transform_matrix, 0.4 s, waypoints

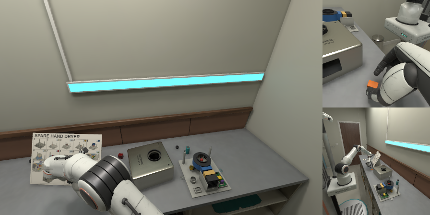R 516 289 59, 28 -39 -88, -75 -66 5, 22, tips 21 36 176, 21 97 178, 9 61 106, -14 57 93, -30 55 84. Base. Camera 30 137 776, 86 -21 -47, -24 -97 0
matrix: 0.601 -0.750 0.276 0.516 -0.645 -0.659 -0.386 0.289 0.471 0.054 -0.880 0.059; gripper: 0.022; thumb: 0.021 0.036 0.176; index: 0.021 0.097 0.178; middle: 0.009 0.061 0.106; ring: -0.014 0.057 0.093; little: -0.030 0.055 0.084
base: 0.000 0.000 0.000

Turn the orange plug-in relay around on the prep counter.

matrix: 0.507 -0.804 0.310 0.506 -0.701 -0.594 -0.394 0.283 0.501 -0.017 -0.865 0.019; little: -0.030 0.056 0.084
